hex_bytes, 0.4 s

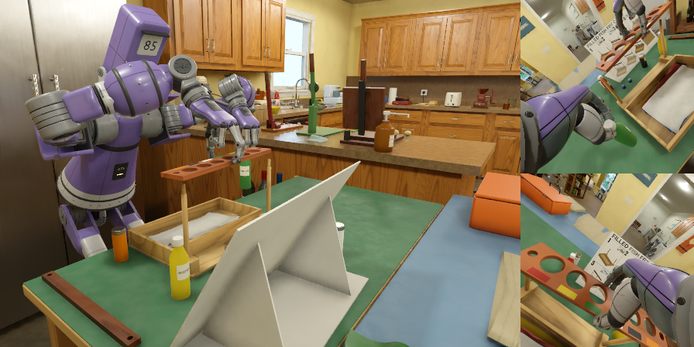R -86 175 806, 3 100 -4, 83 -5 -55, 58, tips 15 10 125, 23 83 125, 6 84 125, -10 42 56. L -48 214 1094, 0 100 1, -60 -1 80, 12, tips 16 -33 125, 24 -61 125, 7 -60 125, -10 -43 56. Base. Camera 424, 0 26 97, 100 -1 0

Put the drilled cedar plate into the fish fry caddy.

91582385980F7EF8EA8CF800800800800800800800800800800800800800800800800800800FF57EC80B8018067FD80D80A7F0813800800800800800800
